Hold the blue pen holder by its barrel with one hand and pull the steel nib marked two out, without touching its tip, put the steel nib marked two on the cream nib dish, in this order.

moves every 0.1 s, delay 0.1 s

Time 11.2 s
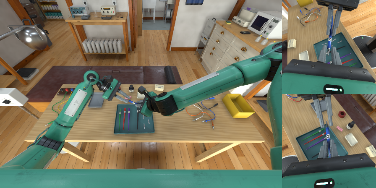C549 R497621339447568550541469586009e610545321 L484620345577563485458531415016e397631285

hold
L501499498501500500484
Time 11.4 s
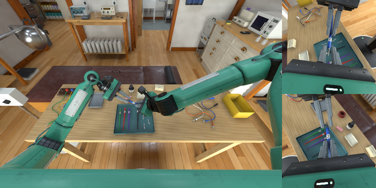C549 R497621339447568550541469586009e610545321 L485620345577563485458531415016e397632285

hold
L500499499500500500500
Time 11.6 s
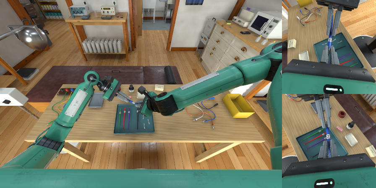C549 R497621339447568550541469586009e610545321 L485620345577563486458532415006e397632285

hold
hold
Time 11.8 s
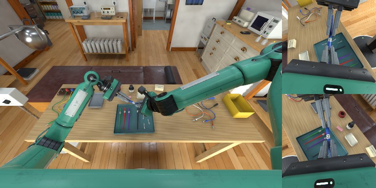C549 R497621339447568550541469586009e610545321 L485620345577563486458531415006e397632285

hold
L498499500
L496499501
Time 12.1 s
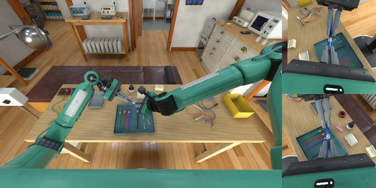C549 R497621339447568550541469586009e610545321 L485620345577562486458531415006e397632285

L493499502
L491499503
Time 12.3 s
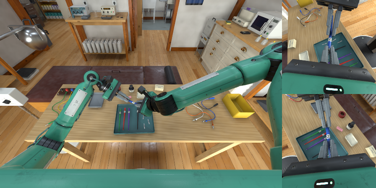C549 R496621339446568550541469586009e609545322 L484620345577562485458532415006e397631285

L489499504
L488499505
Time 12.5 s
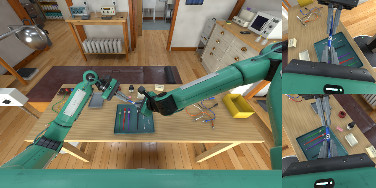C549 R497622339447568550541469586009e610545321 L481620346577562486458531415006e396631285

L487498505
L488499507
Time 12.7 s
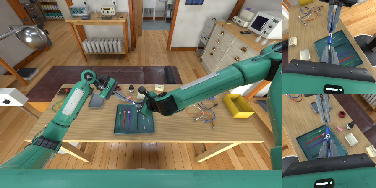C549 R497621339447568550541469586009e610545321 L479620348577562486458531415006e394630285

L494503513499497500500
R500501499500501500500 L503508521497492500500e510502506
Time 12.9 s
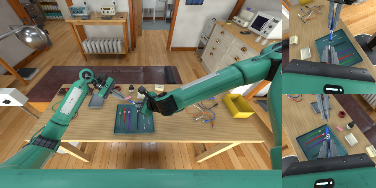C549 R497621339447568550541469586009e610545321 L477620350577562486459531414006e394629285

R497509499499508502500 L512511527495486500500e516506506
R493517498498516504500 L518513529494481500500e518507504
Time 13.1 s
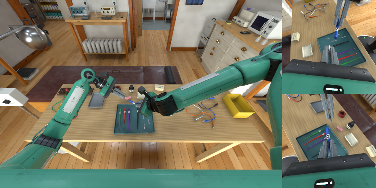C549 R497622339447568551543469585009e610545322 L478623355578562490465528411006e395630286

R492520498497520505500 L518514528494479500500e518508502
R493519498496522506500 L517514526494478500500
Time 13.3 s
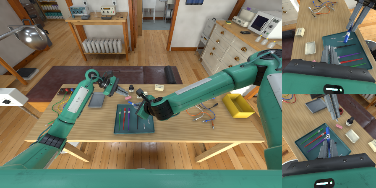C549 R495627339452568556555473579009e606552324 L482626361579562498479524405006e399631287

R494518498496523506500e478538507 L517513524494478500500
R495517498497523506500e476534506 L517513523493478500500
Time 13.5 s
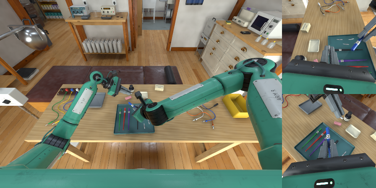C549 R493631339459568561568479570009e602561325 L486629367578562507494519402006e403633287

R495517498497522506500 L516514523493478499500
R496518498496522506500 L516515522493478499500
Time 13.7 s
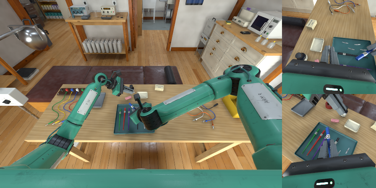C549 R492635338467568566580483557009e597568327 L489632372577562516510514401006e406635287

R497518498496522505500 L517517522493478500500
R497518498496523505500e477532498 L517519523493478500500
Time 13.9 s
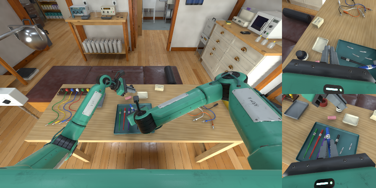C549 R491639338475569568589489544009e592576327 L493636377574563525526508404006e410636287

R497520497497523506500e477530497 L517523523494480500500
R497522497497521506500e477522498 L516526521495483500500
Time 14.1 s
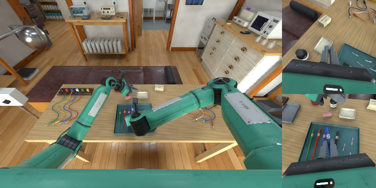C549 R491643338484570570596494528009e587583327 L496640382569564533540503408006e415638287

R498522497497516504500e480509501 L511523514498490500500
R499519498498511502500e485500503 L506518506
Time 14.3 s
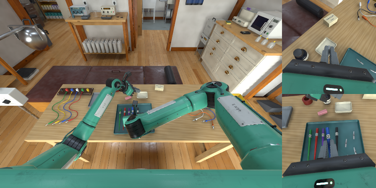C549 R490649337493571570599499511009e579589326 L500647387565565538550500414006e422639287

R500511498499506501500e491498502 L502510501
hold
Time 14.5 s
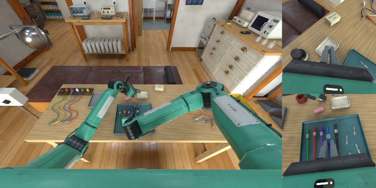C549 R490652337496572570600500507009e578589326 L500650388565565539551500414006e423640287

R501500499 L501499499
hold
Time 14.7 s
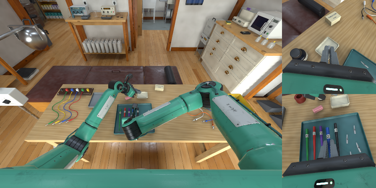C549 R490652337496572570600500506009e577589327 L500650388565565539551500414006e423640287

hold
hold
R499502506 L505504503
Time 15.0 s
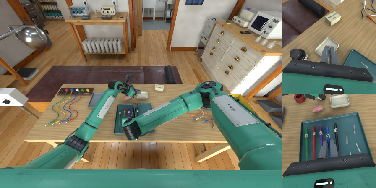C549 R490653337496572570600500506009e577589327 L500650388565565539551500414006e423640287

R498505513 L511510506
R499510516 L513515508
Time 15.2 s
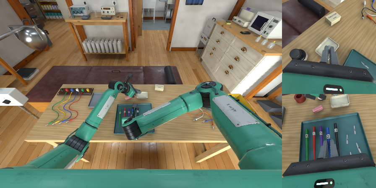C549 R490653339496572570600500506009e577589327 L501651389565565539551500414006e424640287

R499512514 L511517507e514500503
R499512509 L508516504
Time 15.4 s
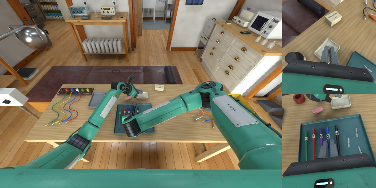C549 R489655342496572569600500506009e577589327 L504654390565565538551500414006e426639288

R499511504 L504513501
R500509501 L502509500
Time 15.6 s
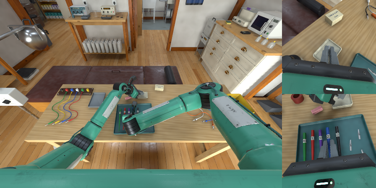C549 R489658344496572569600500506009e577590326 L506658391565565538551500414006e428640288

R500506500 L501506499
L501503499
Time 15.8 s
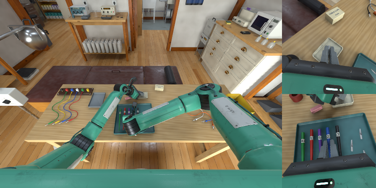C549 R489660345496572570600500506009e577591326 L506660392565565539551500414006e429640288

R500500499500500500512 L500500499500500500510
hold
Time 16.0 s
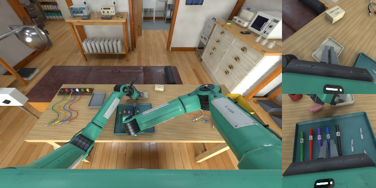C549 R489661345496572569600500506009e577592326 L506661392565565539551500414006e429640288

hold
hold
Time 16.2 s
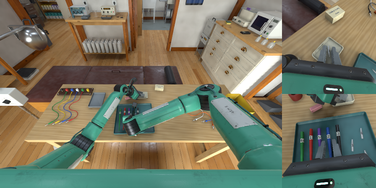C549 R489661345496572569600500506020e577592326 L506661392565565539551500414016e429640288

R500497499 L500497499
R500489498 L500489499
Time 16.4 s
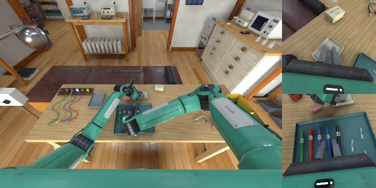C549 R489661345496572569600500506021e577592326 L506661392565565538551500414016e429640288

R501479496e502486505 L498479498500500500503
R501468489500500500503 L492468494
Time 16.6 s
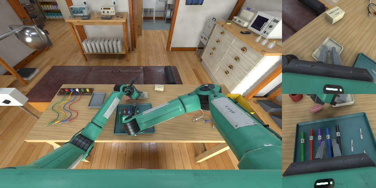C549 R489659345496572569600500506021e577591326 L506660392565565539551500414016e429640288

R501461482500500500539e500481506 L485461490500500500539
R502461473e494471509 L478460485
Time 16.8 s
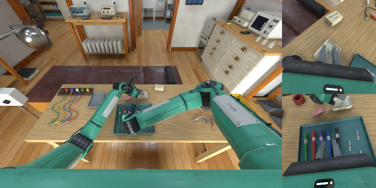C549 R489651342496572569600500506033e577585328 L504651390565565539551500414029e425639289

R502465468500500500536e487464511 L474465482500500500540e481499496
R502473469e484466509 L474473483e482500494
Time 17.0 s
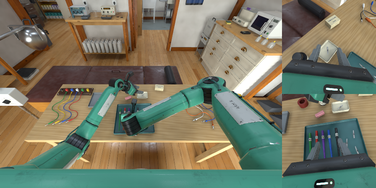C549 R490643336496572569600500506070e574577330 L498643387565565539551501414068e420639288

R502482474e484473506 L479482486
R502491485e490484503 L489490492
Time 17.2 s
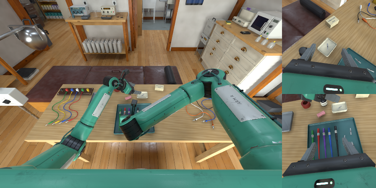C549 R490638331495572569600500506080e573574331 L494638385565565539551500414080e419639287

hold
hold
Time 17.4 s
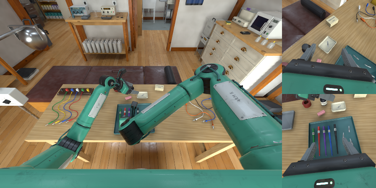C549 R490636328496572570600500506080e571570332 L491636383565565539551500414080e416639286

hold
hold
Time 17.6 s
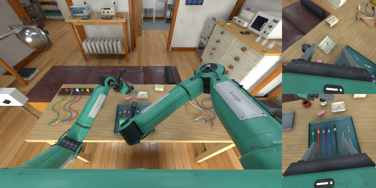C549 R490636328496572569600500506080e570570332 L491636383565565539551500414080e416639286

hold
hold
R499500499
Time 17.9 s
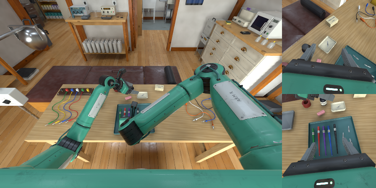C549 R490636328496572569600500506080e570570332 L491636383565565539551500414080e416639286

hold
hold
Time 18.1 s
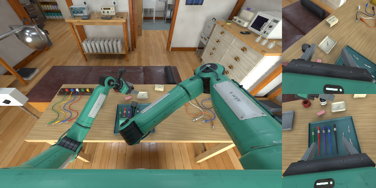C549 R490637328496572569600500506080e570570332 L491636383565565539551500414080e416639286

L500499499
R501499498
hold
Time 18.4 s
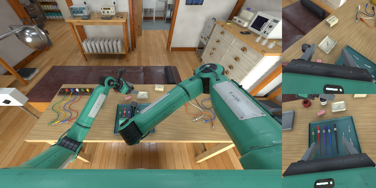C549 R490637328496572569600500506080e570570332 L491636383565565539551500414080e416639286

hold
hold
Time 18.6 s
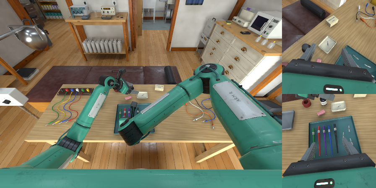C549 R490637328496572569600500506080e570570332 L491636383565565539551500414080e416639286

hold
hold
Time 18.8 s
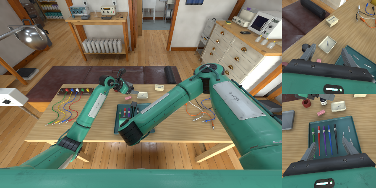C549 R490637328496572569600500506080e570570332 L491636383565565539551500414080e416639286

hold
hold
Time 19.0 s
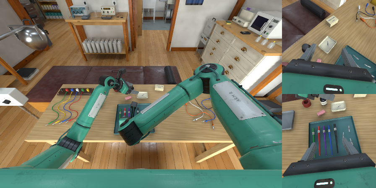C549 R490637328496572569600500506080e570570332 L491636383565565539551500414080e416639286

hold
hold
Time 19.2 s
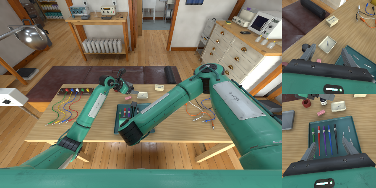C549 R490637328496572569600500506080e570570332 L491636383565565539551500414080e416639286

done
